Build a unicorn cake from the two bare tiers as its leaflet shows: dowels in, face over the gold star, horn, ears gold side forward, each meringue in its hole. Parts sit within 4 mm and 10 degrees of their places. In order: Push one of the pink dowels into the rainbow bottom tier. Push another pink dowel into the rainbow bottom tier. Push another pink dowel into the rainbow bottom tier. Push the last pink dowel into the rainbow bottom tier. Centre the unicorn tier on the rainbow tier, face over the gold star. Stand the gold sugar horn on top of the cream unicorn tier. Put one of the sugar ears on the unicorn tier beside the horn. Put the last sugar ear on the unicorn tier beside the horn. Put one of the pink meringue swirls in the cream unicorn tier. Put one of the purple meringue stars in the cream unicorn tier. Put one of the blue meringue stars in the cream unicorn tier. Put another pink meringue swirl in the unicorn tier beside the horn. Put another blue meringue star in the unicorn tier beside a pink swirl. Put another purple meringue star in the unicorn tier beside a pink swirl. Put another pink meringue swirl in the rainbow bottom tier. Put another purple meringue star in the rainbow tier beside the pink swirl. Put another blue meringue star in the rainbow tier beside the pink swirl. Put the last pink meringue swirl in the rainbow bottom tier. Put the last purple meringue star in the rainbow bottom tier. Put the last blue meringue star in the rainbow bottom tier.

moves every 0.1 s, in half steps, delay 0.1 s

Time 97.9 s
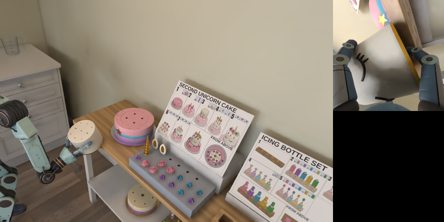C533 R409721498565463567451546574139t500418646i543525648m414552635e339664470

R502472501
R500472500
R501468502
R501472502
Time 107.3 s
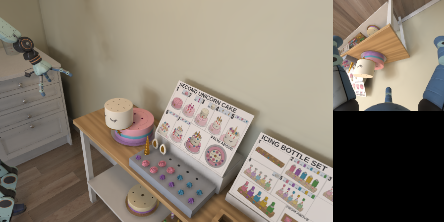C533 R354664551545589508528478593142t500398633i588551634m412551634e273552511

R394472580514534531500
R395474582511538534500
R406482581507546540500
R417490578501554546500
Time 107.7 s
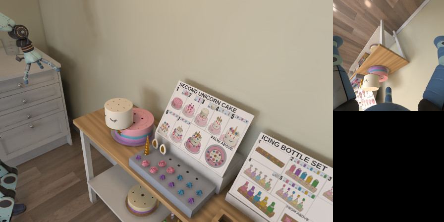C533 R331658568526596506558479579142t500398633i588551634m412551634e266550510

R446500559499550541500
R476508535496540530500
R494508515497524518500
R498504506500508508500
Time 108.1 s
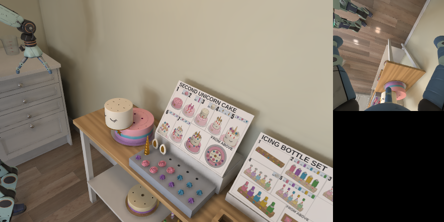C533 R321659578502600500583499555142t500398633i588551634m412551634e272553518

hold
R500500500
hold
hold
hold
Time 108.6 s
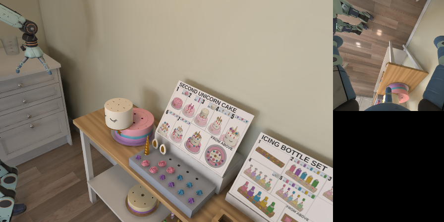C533 R320659578500600500584500554142t500398633i588551634m412551634e273553520

R502502501
hold
hold
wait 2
B501498500
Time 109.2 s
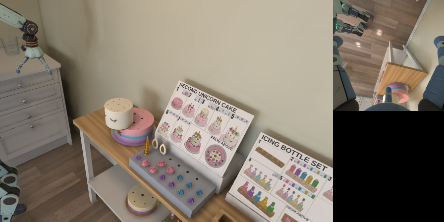C533 R321659578500600500584500554142t500398633i588551634m412551634e274553520

B504495500
B507492501
B509489501
R502502499 B512486501
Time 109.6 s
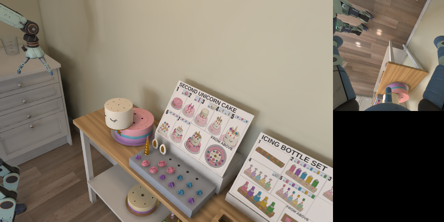C533 R323659577500600500584500554142t500398633i588551634m412551634e276553519

B514483501
B517481501
B519478502
B521475502
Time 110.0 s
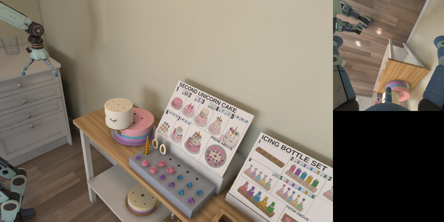C533 R332659573500600500584500555142t500398633i588551634m412551634e284553515

B522473502
B524471502
B526470502
B528468502
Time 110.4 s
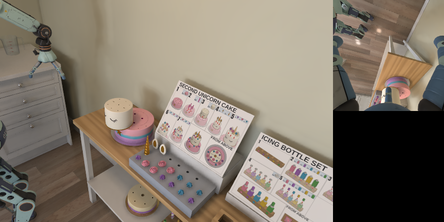C533 R346659566500600500583500555142t500398633i588551634m412551634e297553508

B529466502
B530465503
B532463503
B532462503
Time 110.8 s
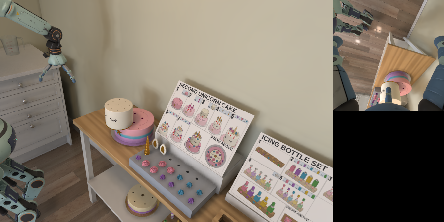C533 R363659558500600500583500556142t500398633i588551634m412551634e314553500

R502500501 B532461503
B533461503
B534461503
B534461502
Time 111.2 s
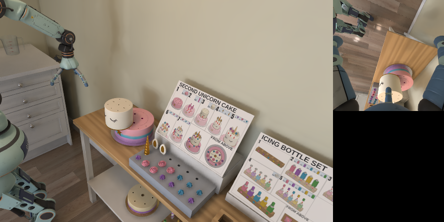C533 R382659549500600500583500556142t500398633i588551634m412551634e334553490

B534460502
B533461503
B532462503
B532462503
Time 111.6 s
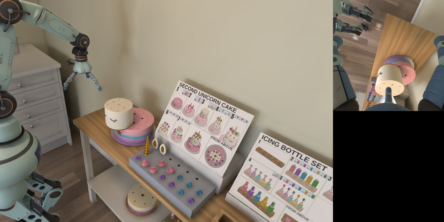C533 R402659540500600500582500557142t500398633i588551634m412551634e354553481

B531463503
B530464503
B529466502
B528468502
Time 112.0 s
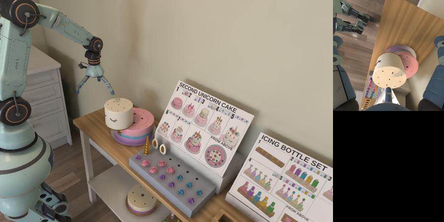C533 R420659532500600500582500558142t500398633i588551634m412551634e373553472

B526470502
B524472502
B522474502
B520476502
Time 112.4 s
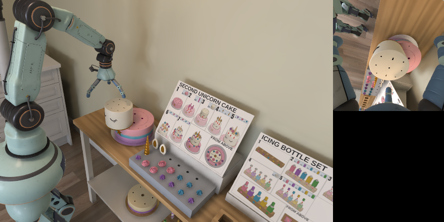C533 R435659525500600500581500558142t500398633i588551634m412551634e389553465

B518479502
B516481501
B514483501
B511487501
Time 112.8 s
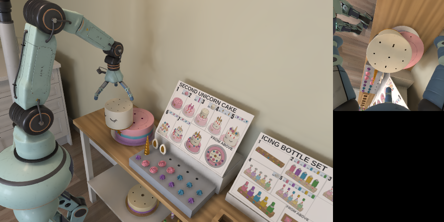C533 R446659521500600500581500559142t500398633i588551634m412551634e401553460

B509490501
B506493500
B504496500
hold
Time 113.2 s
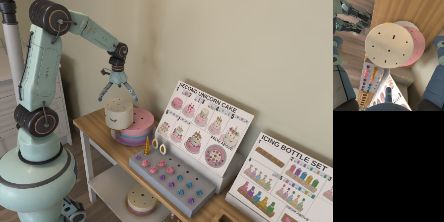C533 R450659519500600500581500559142t500398633i588551634m412551634e406553458

hold
hold
hold
hold
